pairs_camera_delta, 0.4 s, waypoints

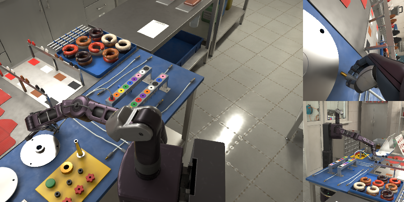R -470 141 1301, 44 53 72, -47 -55 69, 10, tips 13 28 104, 19 51 105, 4 50 105, -8 34 49, -18 35 44. Base. Camera 1077, 0 -68 -73

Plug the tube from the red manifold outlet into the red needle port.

position x=+7 y=-27 z=-33 rotation rx=+0.2 ry=-3.6 rz=-3.9 grip=-10 thumb thumb_x=+3 thumb_y=+23 thumb_z=-10 index index_x=-2 index_y=-11 index_z=-4 middle middle_x=+0 middle_y=-11 middle_z=-6 ring ring_x=+0 ring_y=+1 ring_z=-2 little little_x=+0 little_y=+0 little_z=-1 | base forward=+0 left=+0 turn_left=+0.0
